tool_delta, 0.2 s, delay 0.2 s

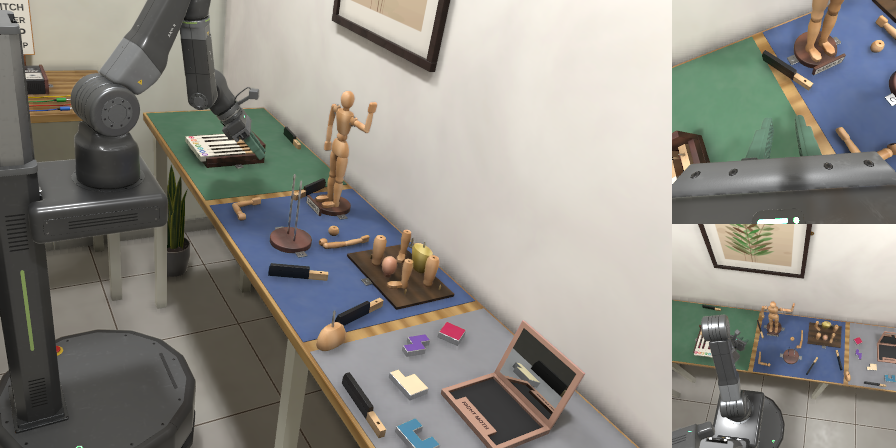R -119 691 1610, 65 76 2, 8 -4 -100, 28. Base. Camera 799, 6 48 87, 99 -13 0

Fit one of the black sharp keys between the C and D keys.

R555590522478500521500 B500500500
